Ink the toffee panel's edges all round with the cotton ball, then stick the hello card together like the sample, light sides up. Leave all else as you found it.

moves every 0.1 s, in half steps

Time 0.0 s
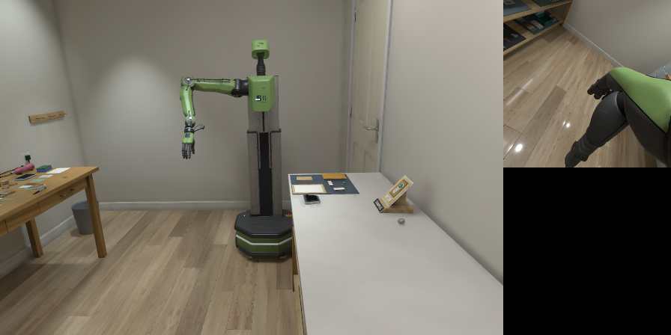C515 R401612735500600500492500400096t515488623i521606624m504606625r487607622e393505802

hold
R500494500
R500480500e500480500
R500464500e500466500
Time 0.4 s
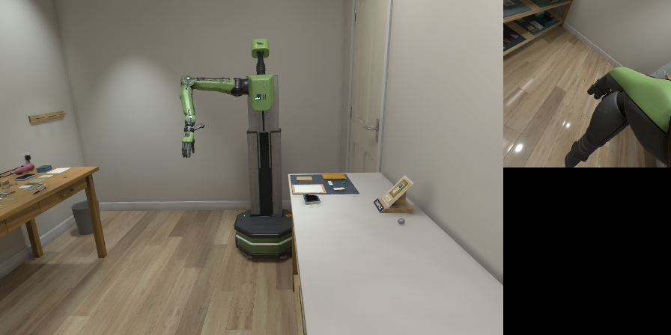C515 R401609735500600500492500400096t515488623i521606624m504606625r487607622e393503802

R501456501e500458500
R501460501e500462500
R501474501e500476500
hold
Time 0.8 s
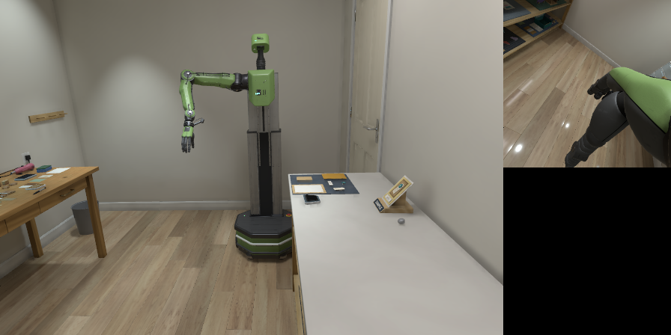C515 R401602735500600500492500400096t515488623i521606624m504606625r487607622e393495802

hold
hold
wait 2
Ri499500500m500496500
Ri497500500m500476497r500484501
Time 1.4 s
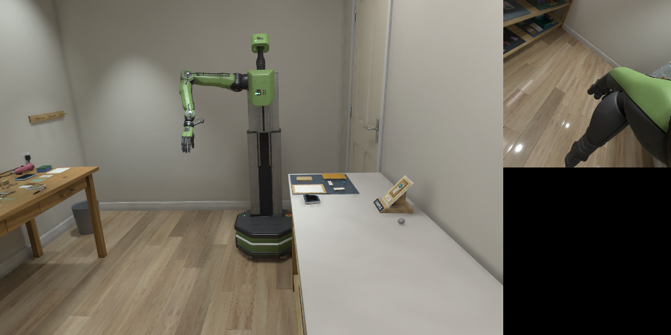C515 R401602735500600500492500400096t515488623i521606624m504605625r487607622e393495802

Ri496500500m501450480r500456492
Ri495500500m502446456r502439465
R500500500m502468457r503454448
Rm501489475
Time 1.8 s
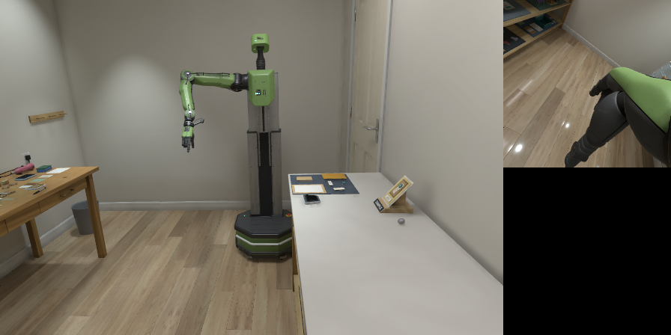C515 R401602735500600500492500400073t515488623i515605624m506546585r489542588e393495802

hold
Rm500499495r500499494
Rr500501496
hold
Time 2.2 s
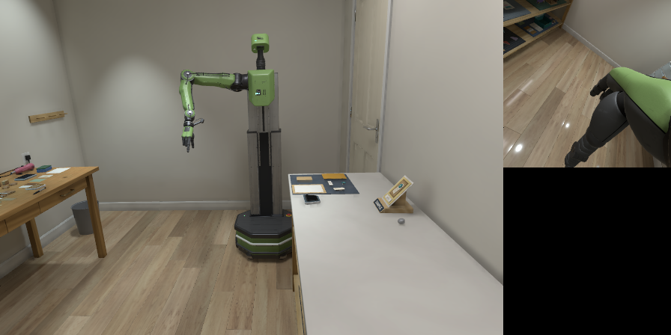C515 R401602735500600500492500400072t515488623i515605624m506544576r490539569e393495802

Rr500501498
R503496497497502500500t500508502i500486502
R507488496492506497500t500512502i500483502
R514480494484512496500t500512501i500485501
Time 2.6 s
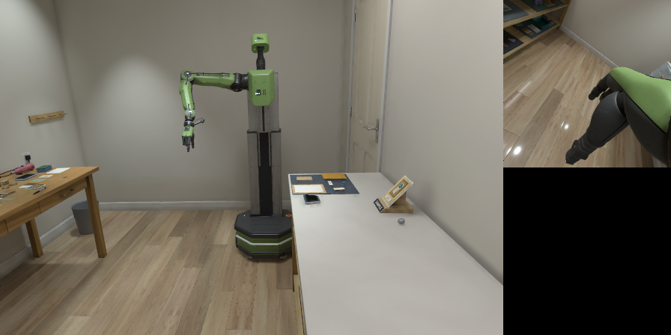C515 R402601734501600497489497401059t515495625i515593626m506544574r490540566e393496804

R520474494479518496500t500510500i500489500
R523472492476520493500t500509500i500490500
R526472492475522491500t500510500i500489500
R526472492477524491500t500510500i500491500
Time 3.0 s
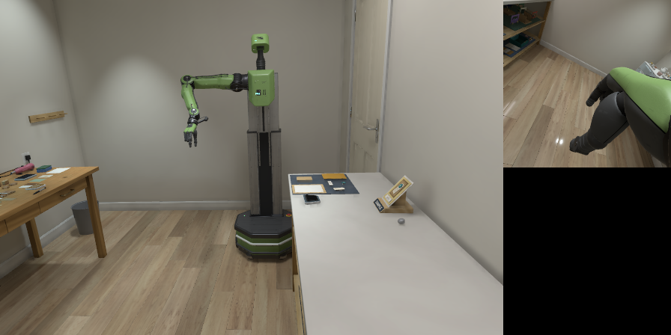C515 R406595732504598480474482405039t515508625i515579626m506544574r490540566e390505818

R526472492479524490500t500509500
R527472490477524489500t500509500
R528472489477524489500t500500499i500495499
R527474490480524489500t501511498i502485497m500500498r500500498
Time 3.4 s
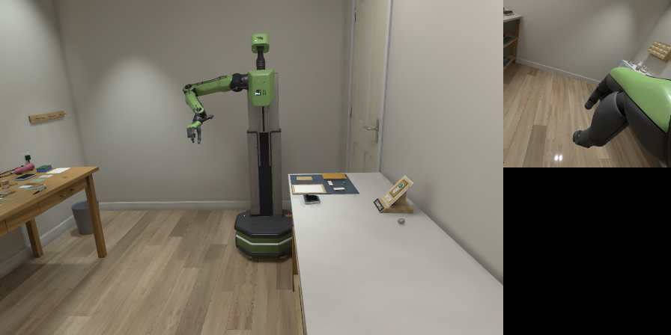C515 R411589729507594465458471414026t515517625i515574626m506544574r490540566e392521829

R527476490482524487500t500502500i500498500m500500501r499500500
R530476487483524486500t501513498i501492498m500500499r500500499
R531476486485526484500t499499500i499508501m500500501r500500501
R530478487486526483500
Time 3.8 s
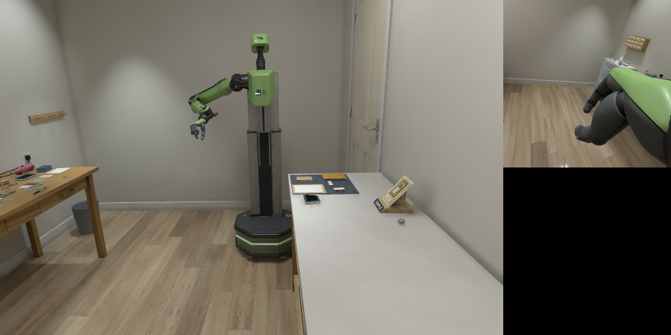C515 R418583726508587451437466430014t516526623i516565624m506544573r490540565e399541835

R531478486487526482500
R533478485490526479500
R534478486493524479500
R535480485496524479500
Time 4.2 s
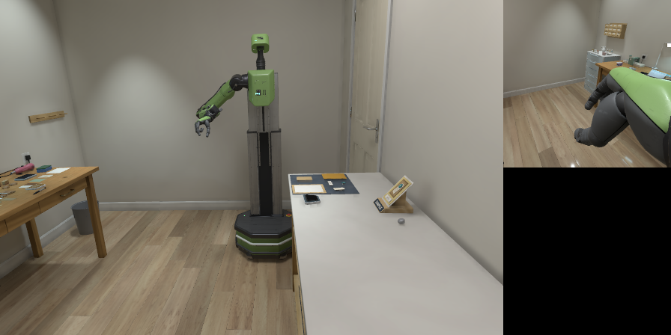C515 R425579724510582443422472445022t515521624i515573625m506544574r490540566e412562832

R540482483499522476500
R545482483500520475500
R548480483503518472500
R555480485507516470500
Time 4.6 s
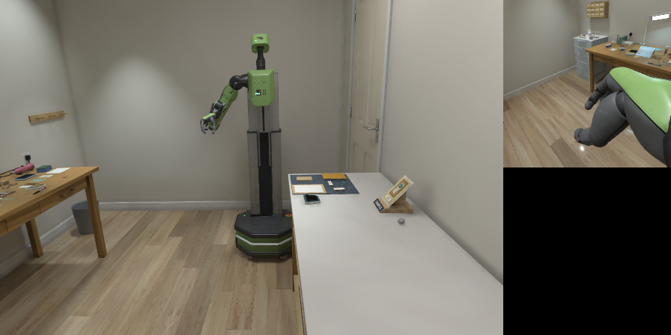C515 R435574720517579441409490460022t515521624i515573625m506544574r490540566e430578819

R564478485510512470500
R561480488513506473500
R551482492511502480500
R533488496507500487500
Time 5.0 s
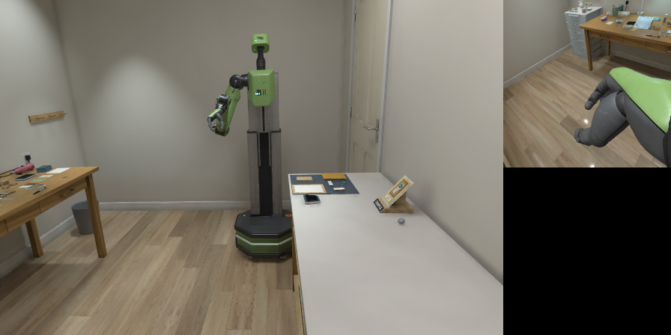C515 R449569718529579446407511466022t515521624i515573625m506544574r490540566e447584802

R513496499
R503500500
hold
hold
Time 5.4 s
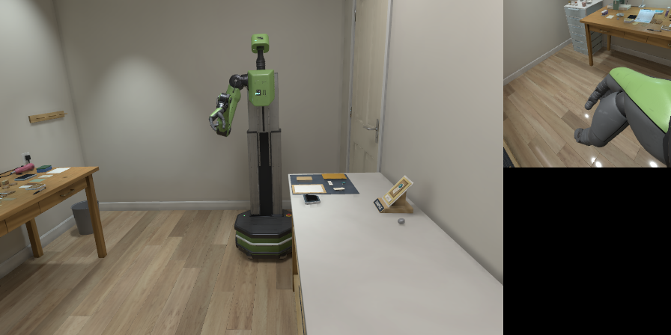C515 R450569717531579447407514466022t515521624i515573625m506544574r490540566e449584800

B501500497
B503500490
B507500479
B511500467
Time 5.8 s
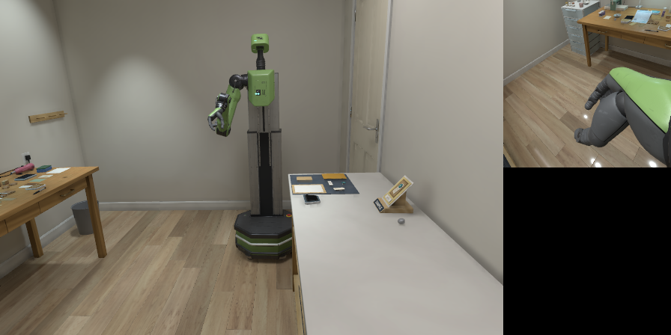C515 R447569718530579446406514468022t515521624i515573625m506544574r490540566e448584800

R497502500 B515499456
B518499447
B521499440
B523499434
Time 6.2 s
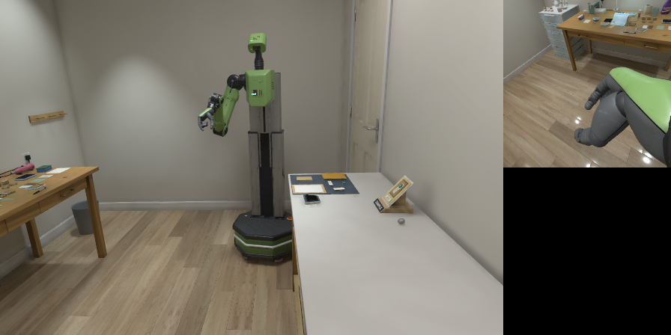C515 R428569723521579442402514483022t515521624i515573625m506544574r490540566e442584805

R500500500 B524498428
B525498424
B526498423
B527498423
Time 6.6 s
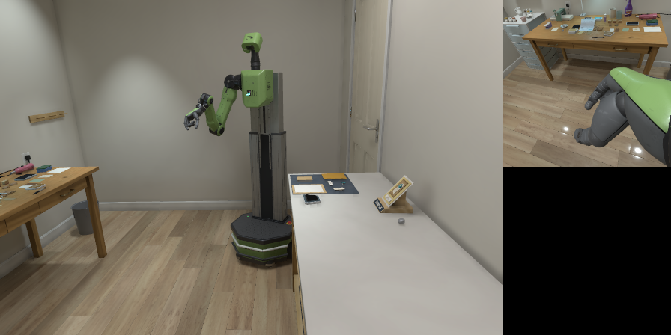C515 R403569736507579439401514506022t515521624i515573625m506544574r490540566e435584812

B526498424
B525498427
B523498431
B522498437
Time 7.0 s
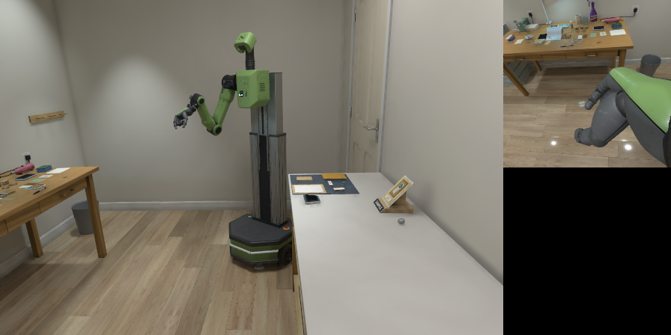C515 R381569754493579439405514528022t515521624i515573625m506544574r490540566e430584821

B519499445
B516499455
B512499463
B509499473
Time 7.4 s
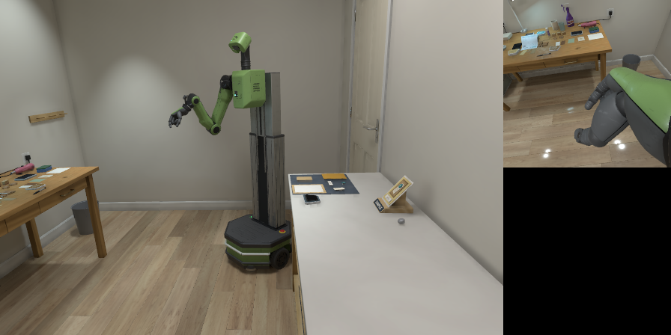C515 R370569768484579441410514542022t515521624i515573625m506544574r490540566e427584827

R501498501 B505499484
R501498499 B502499495
B503500501
B507500503
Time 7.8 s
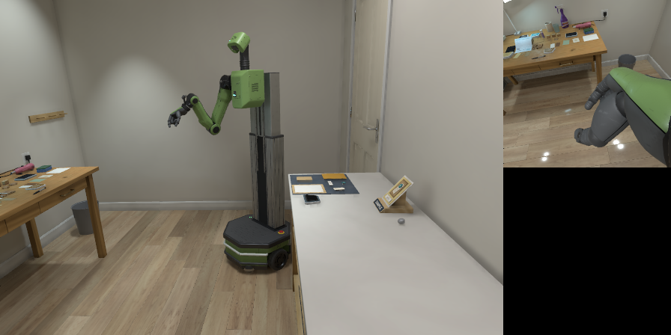C515 R368569770483579441411514544022t515521624i515573625m506544574r490540566e427584828

B513500505
B518500509
B522500512
B526500514
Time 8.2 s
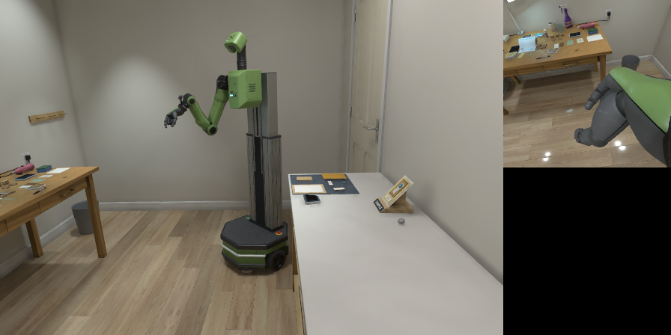C515 R363569763484579441411514543022t515521624i515573625m506544574r490540566e420584822

B531500516
B536500518
B539501520
B543501522
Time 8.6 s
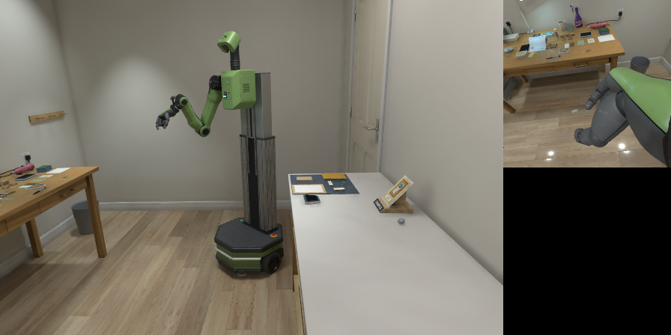C515 R353569747487579440409514538022t515521624i515573625m506544574r490540566e408584809

R500500497 B547501522
R500500497 B551501523
B554501526
B558502527
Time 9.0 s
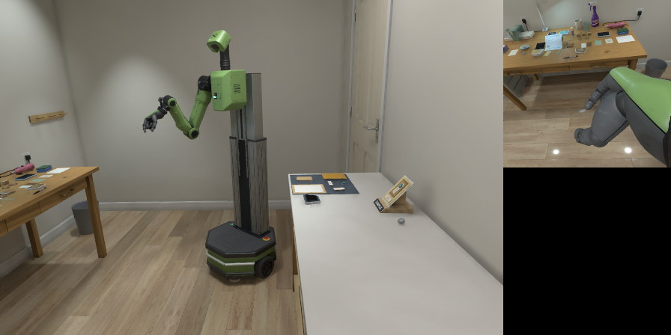C515 R340569723491579439406514532022t515521624i515573625m506544574r490540566e391584788

B561502528
B563502528
R501500499 B565502529
B568502530
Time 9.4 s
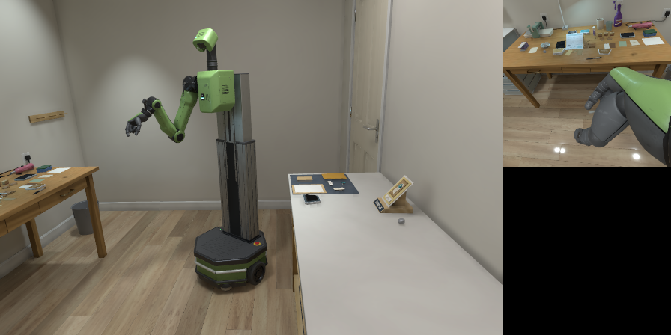C515 R328569696496579439404514525022t515521624i515573625m506544574r490540566e371584760

B570502530
B571502531
B572503532
B573503532
